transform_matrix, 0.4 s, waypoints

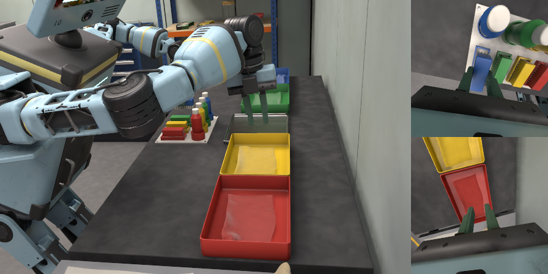R 604 -116 259, 13 -1 -99, 99 -4 13, 24. L 282 544 91, -1 1 -100, -4 -100 -1, 29. Base. Camera 632 -1043 618, -16 91 -39, 99 13 -8
right matrix: 0.039 0.991 0.129 0.604 0.999 -0.039 -0.009 -0.116 -0.004 0.129 -0.992 0.259; gripper: 0.024
left matrix: 0.999 -0.043 -0.010 0.282 -0.043 -0.999 0.007 0.544 -0.011 -0.006 -1.000 0.091; gripper: 0.029
base: 0.000 0.000 0.000

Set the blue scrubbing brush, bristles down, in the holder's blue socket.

right matrix: 0.040 0.991 0.127 0.604 0.999 -0.039 -0.009 -0.116 -0.004 0.127 -0.992 0.259
left matrix: 0.999 -0.044 -0.010 0.280 -0.044 -0.999 0.008 0.543 -0.011 -0.008 -1.000 0.059; gripper: 0.022
